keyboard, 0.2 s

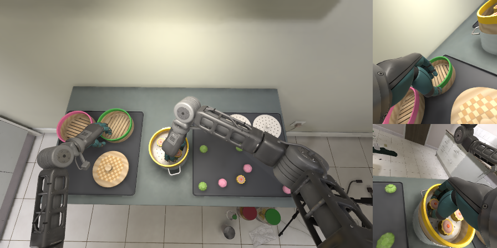R -35 710 150, 8 99 -6, -64 0 -77, 27, tips 15 25 124, 24 67 126, 6 67 125, -10 42 56. L -346 731 221, 5 99 13, -35 14 -93, 34, tips 15 -22 124, 21 -71 125, 4 -71 125, -12 -72 122. Base. Head 0 69. Camera 817, 0 93 36, 100 0 0

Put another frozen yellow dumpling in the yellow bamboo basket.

R> x14 thumb -1 -9 3 index 1 4 1 middle 0 4 2 ring 0 2 0
